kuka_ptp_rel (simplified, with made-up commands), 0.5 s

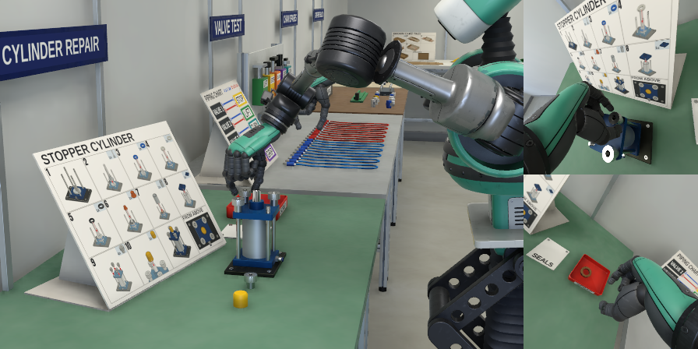R joints 47 74 -18 128 69 -89 42, 443 -291 230, 0 0 -100, 100 -1 0, 22, tips 15 22 124, 15 73 126, 7 44 74, -10 40 66, -21 39 59. L joints 123 23 -117 102 77 -83 114, 522 70 152, 1 -1 -100, -82 -58 0, 17, tips 15 -25 125, 15 -69 125, 6 -44 74, -10 -41 66, -21 -40 59. Torso joints 268. Base. Camera 178 1563 525, 20 -96 -22, -98 -20 0

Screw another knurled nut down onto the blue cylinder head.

R: PTP_REL {A1 0.11, A2 0.07, A3 0.13, A4 0.15, A5 0.15, A6 -0.14, A7 0.09}
L: PTP_REL {A1 -7.81, A2 -14.91, A3 1.65, A4 -28.34, A5 20.61, A6 -22.64, A7 34.55}
L: GRIP(17.0)
